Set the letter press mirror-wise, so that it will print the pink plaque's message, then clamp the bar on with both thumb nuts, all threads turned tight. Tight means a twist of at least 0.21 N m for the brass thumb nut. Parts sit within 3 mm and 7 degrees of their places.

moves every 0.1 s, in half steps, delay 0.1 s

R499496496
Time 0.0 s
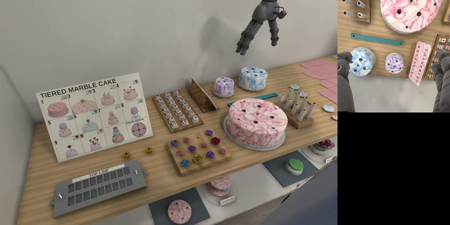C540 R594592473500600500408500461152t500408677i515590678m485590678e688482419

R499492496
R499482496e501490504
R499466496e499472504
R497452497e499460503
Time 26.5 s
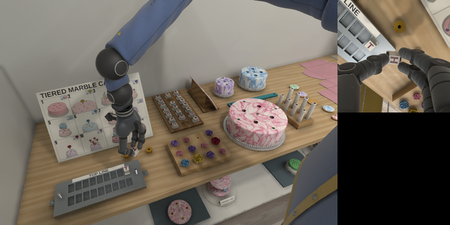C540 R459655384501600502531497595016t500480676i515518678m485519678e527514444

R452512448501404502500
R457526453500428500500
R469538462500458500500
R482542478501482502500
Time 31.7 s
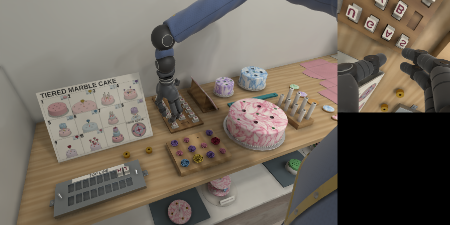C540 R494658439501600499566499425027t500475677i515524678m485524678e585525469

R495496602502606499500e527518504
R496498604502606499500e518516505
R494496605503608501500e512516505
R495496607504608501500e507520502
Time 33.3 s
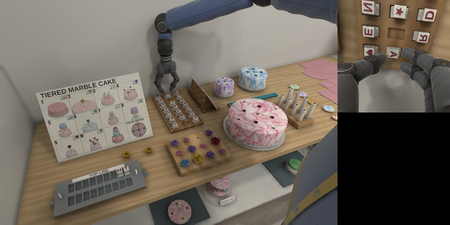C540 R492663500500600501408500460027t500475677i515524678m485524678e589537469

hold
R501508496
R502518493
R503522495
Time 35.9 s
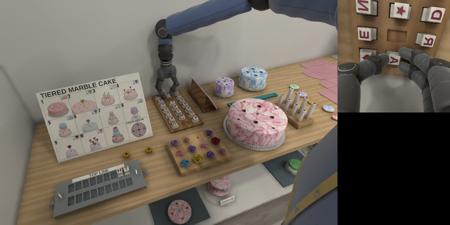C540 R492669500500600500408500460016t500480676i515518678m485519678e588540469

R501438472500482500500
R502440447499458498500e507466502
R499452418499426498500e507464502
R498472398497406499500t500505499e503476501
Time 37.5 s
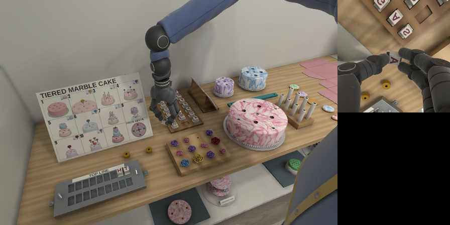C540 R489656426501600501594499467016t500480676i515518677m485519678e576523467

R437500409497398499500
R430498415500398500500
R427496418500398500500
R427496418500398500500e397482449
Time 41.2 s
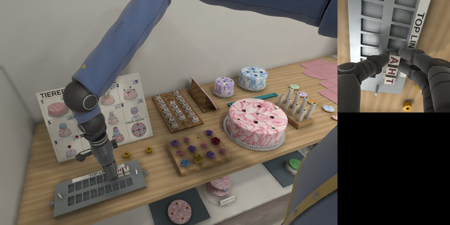C540 R440669368501600503454498589016t500480676i515518678m485519678e504519424

Rt500499500i500502500m500502500
Rt500497500i500503500m500503500
Rt500496500i500505500m500504500
hold
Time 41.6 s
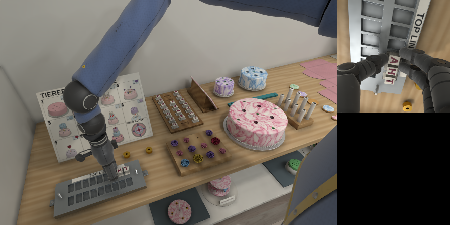C540 R440669368501600503454498589020t500478677i515520678m485521678e504519424

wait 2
Ri500501500
hold
R501490497
R504474501
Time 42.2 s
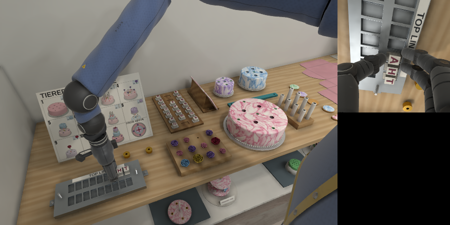C540 R440669368501600503454498589027t500475677i515524678m485524678e504519424

R514456512500510500500
R529446531500526500500
R548454550500554500500
R562474562500584500500
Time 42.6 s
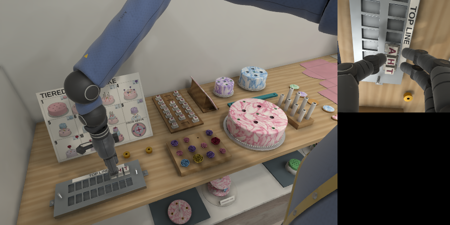C540 R443661371501600503462498592027t500475677i515524678m485524678e508514429

R567488571498602501500
R570496574498608501500e594528575
R570498574500608500500e594524568
R570498572502608499500e594526562
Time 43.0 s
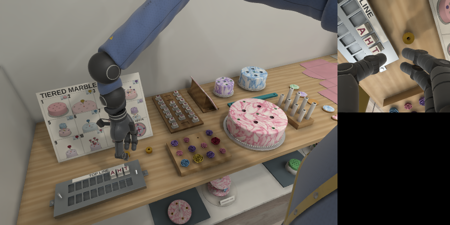C540 R456658386502600501529499596027t500475677i515524678m485524678e527517445

R569496570500608500500e601530560
R570500572500608500500e604530555
R570498574500608500500e604520548
R570498572500608500500
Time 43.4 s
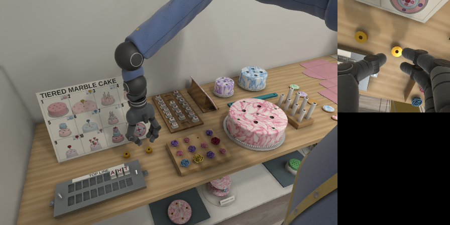C540 R471658402501600499589499546027t500475677i515524678m485524678e549522458

R570496572502608499500
R570498572501608497500
R566496575502608499500e602518528
R561498577502608499500e595512522
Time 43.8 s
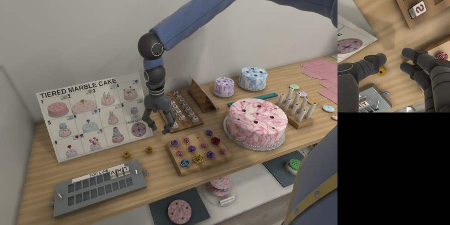C540 R486658418500600499595499468027t500475677i515524678m485524678e572526466

R556498583502610499500e590510517
R549498587502608499500e584512513
R538496591502606499500e576514509
R532498593501608497500e561512506
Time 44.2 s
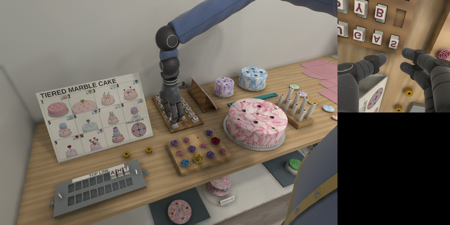C540 R498658436500600499543500410027t500475677i515524678m485524678e592528470

R528498594501608497500e549512503
R525496597502608499500e551512502
R525496597502608499500e542510501
R530498598502610499500e536516501
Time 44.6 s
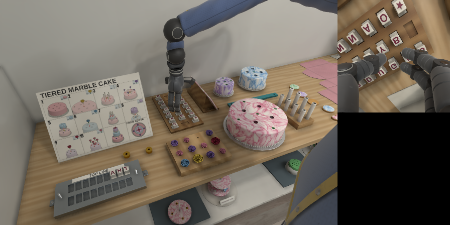C540 R504658457500600500466500406027t500475677i515524678m485524678e603530471

R525496595502598499500e527510500
R527508590500578500500e519514500
R520516574500552500500
R516528549502524499500
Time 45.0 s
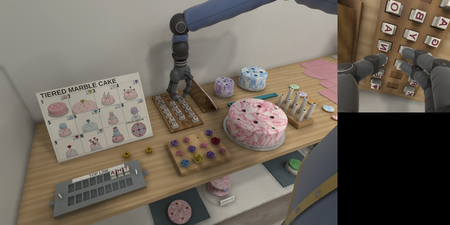C540 R510659478500600499413500450027t500475677i515524678m485524678e610532471

R507524523
R502510508
hold
hold
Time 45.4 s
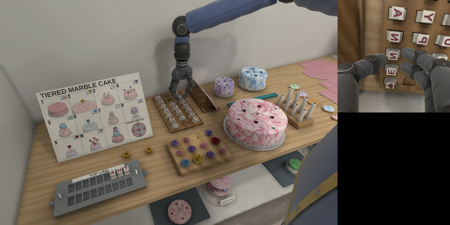C540 R512664485501600499408500460027t500475677i515524678m485524678e611535471

R501504497
R502514499503498501500
R502520499
R501518497
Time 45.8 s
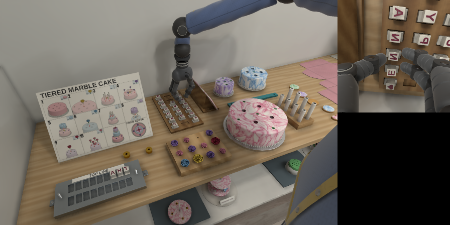C540 R512665485501600500409500459027t500475677i515524678m485524678e611535471

R501514497
R501508497
R501502497
hold
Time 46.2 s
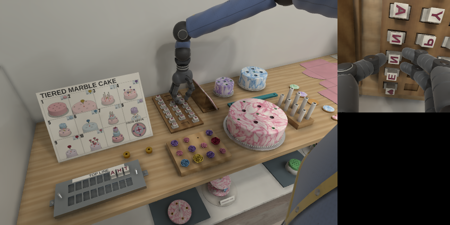C540 R512669486500600500409500459027t500475677i515524678m485524678e610537471

hold
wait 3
R499496496
hold
R499496498
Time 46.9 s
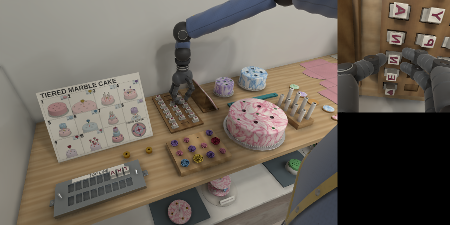C540 R512669485500600500409500459027t500475677i515524678m485524678e610537471

hold
hold
Rt500505500i500496500m500496500
Rt500506500i500495500m500495500
Rt500506500i500495500m500495500
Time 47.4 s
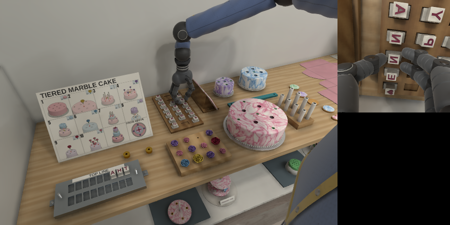C540 R512669486500600500409500459025t500476677i515523678m485523678e610537471

Rt500506500i500495500m500495500
Rt500502499i500499500m500499500
Rt500505498i500497499m500497499
Rt500507497i500496498m500495498
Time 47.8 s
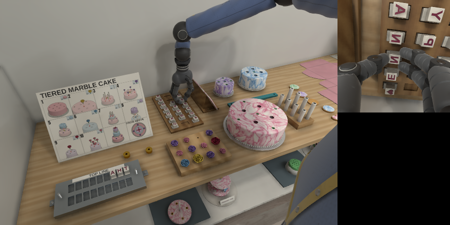C540 R512669486500600500409500459018t500480677i515520679m485520679e610537471

hold
Rt500507497i500495498m500494498
hold
R501494496t500507498
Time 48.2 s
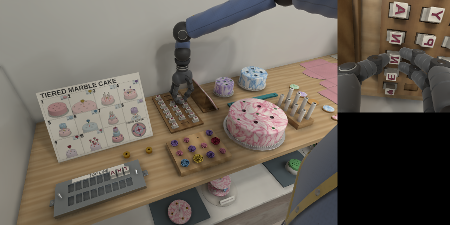C540 R512669486500600500409500459016t500481677i515519678m485519678e610537471

R501480496
R499464492
R496446480500488500500
R490436461500472500500e504472501
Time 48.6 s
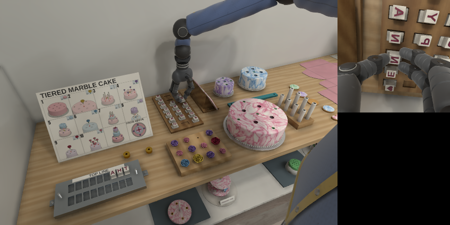C540 R512665485500600500409500458016t500481677i515519678m485519678e611536471

R481444435500442500500e490472501
R477462411500414500500e478478503
R474482399500400500500e469488502
R472492395500398500500e463494502
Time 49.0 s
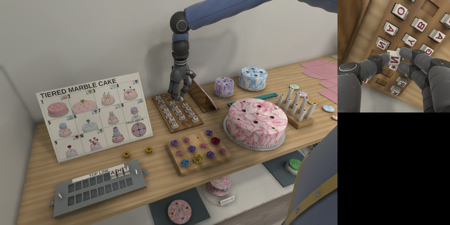C540 R508656470499600501439500420016t500481677i515519678m485519678e610530471

R472496394497398499500e453494498
R474498395497398499500e448496500
R472498395498398501500e447494498
R469498397500398500500e438494497
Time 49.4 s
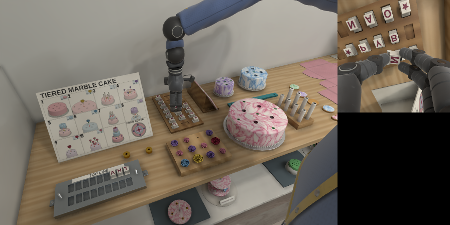C540 R502655448500600500511500401016t500481677i515519678m485519678e601528471

R461496399500398500500e426492492
R452496404497400499500e417492489
R441496410497398499500e407492484
R434498414500398500500e401490480
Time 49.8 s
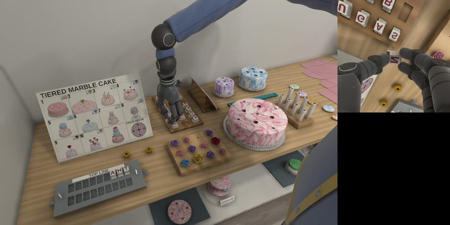C540 R493655428501600499576499435016t500481677i515519678m485519678e585526469

R429496418500398500500
R428498420499398498500
R428498420499396498500e393490461
R426496421500396500500e398482459
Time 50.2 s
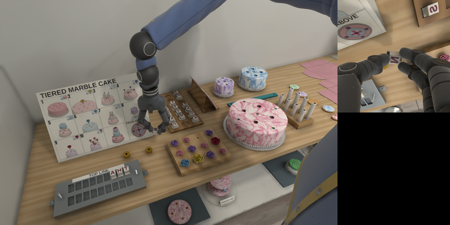C540 R478656411502600500600498505016t500481677i515519678m485519678e562523463

R428496422500400500500e404486456
R426494421498398501500e401482448
R428500422500398500500e401482442
R427496423501398502500e404478437
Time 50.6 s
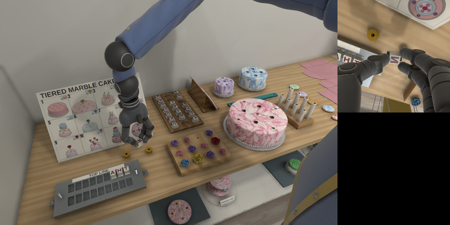C540 R462656395502600501569498572016t500481677i515519678m485519678e539519453

R428496420501398502500
R426498421500398500500
R427500423500398500500
R432508425500404500500
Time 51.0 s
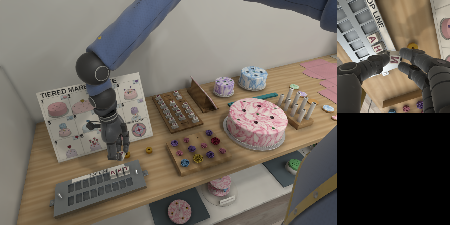C540 R446656378501600503501497600016t500481677i515519678m485519678e518514438

R442522437499428503500
R454536450499456503500
R474542473501480502500
R491536486e482526483
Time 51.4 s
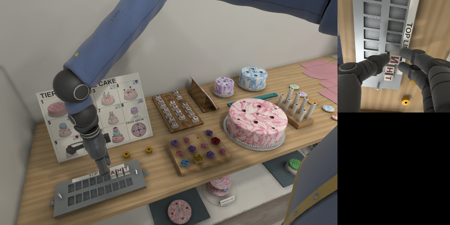C540 R434662366500600502456498590016t500481677i515519678m485519678e504515425

R499518496e494516496
R501504497e501508502
Re500504500
hold
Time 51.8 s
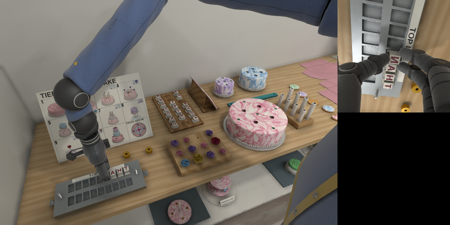C540 R433666366499600503456497590016t500481677i515519678m485519678e502518422

hold
hold
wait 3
R503498497
hold
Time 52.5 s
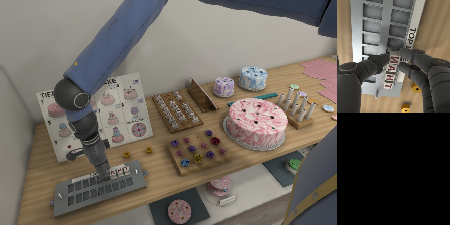C540 R433666366499600503456497590016t500481677i515519678m485519678e502517422

R501498497
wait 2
R501498497499502498500
R501500496501504496500
R499504496
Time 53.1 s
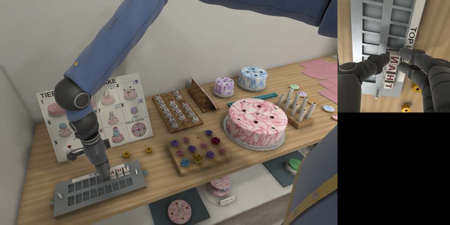C540 R434666366500600502456498590016t500481677i515519678m485519678e502518422

R499508496
R501510497
R501508497
R501504497
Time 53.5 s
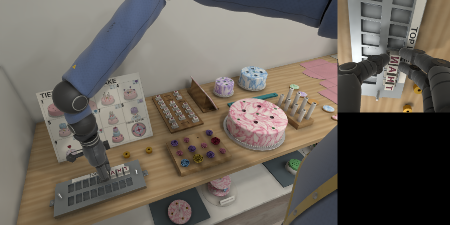C540 R434668365501600503457498590016t500481677i515519678m485519678e501519421

hold
hold
hold
Rt500503499i500498500m500497499
Rt500499500i500499500m500499500
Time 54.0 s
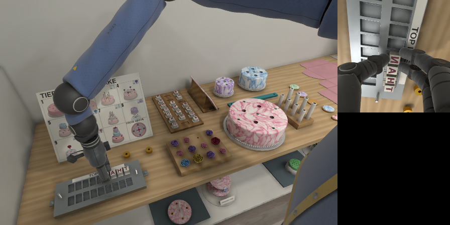C540 R434669365501600503457498590016t500481677i515519678m485519678e501520421

Rt500498500i500501500m500502500
Rt500497500i500503500m500503500
Rt500497500i500504500m500504500
Rt500496500i500504500
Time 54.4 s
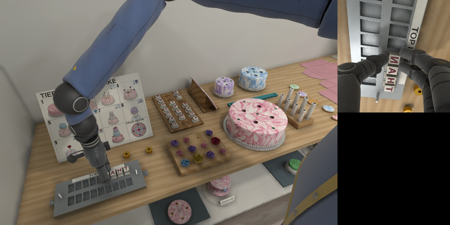C540 R434668365501600503457498590020t500478677i515521678m485521679e501520421

Ri500502500
hold
hold
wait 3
R501488497
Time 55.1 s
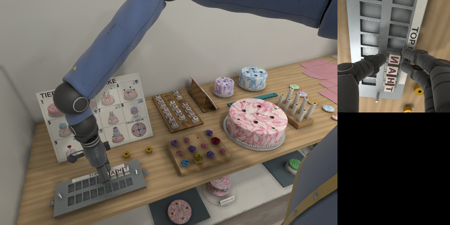C540 R434668365501600503457498590027t500475677i515524678m485524679e501520421

R502472499
R513454506500510500500
R529440518500524500500
R552442536500550500500
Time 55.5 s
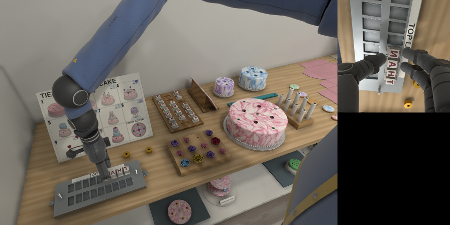C540 R436662367501600503462498593027t500475677i515524678m485524679e502516423

R576460553500580500500
R596480568499600498500
R601492570497606499500e604526588
R600498568500608500500e609528582
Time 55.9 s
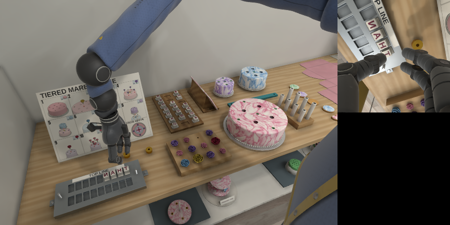C540 R452655379502600501521498598027t500475677i515524678m485524679e519515438

R602498568500608500500e615528576
R602498568499608498500e620526570
R601496570499610498500e627520566
R601498572499610498500e630520559
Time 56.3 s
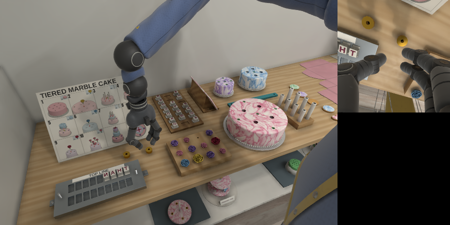C540 R474655395501600499585499553027t500475677i515524678m485524679e543520455

R601500570502606499500e629522548
R589498578502608499500e629518542
R574498592501608497500e627516534
R543494606499610498500e606510522
